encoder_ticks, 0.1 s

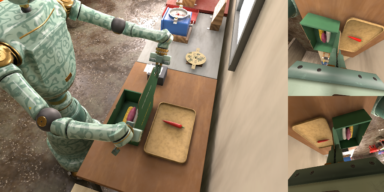R joints 66 25 -39 47 117 -110 -44, 604 -211 230, 1 59 -81, -100 1 0, 2. L joints 66 21 -41 49 115 -107 -40, 604 167 228, 0 -59 -81, 100 1 -1, 2. Torso joints 404. Base. Camera 812 -713 1113, -20 62 -76, 95 31 1
2796,2328,1601,2587,3377,802,1552,2,2794,2290,1577,2610,3355,835,1588,2,404,0,0,2048

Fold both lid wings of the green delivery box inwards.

2757,2365,1604,2685,3359,848,1623,0,2760,2328,1573,2710,3331,877,1675,0,404,0,0,2048
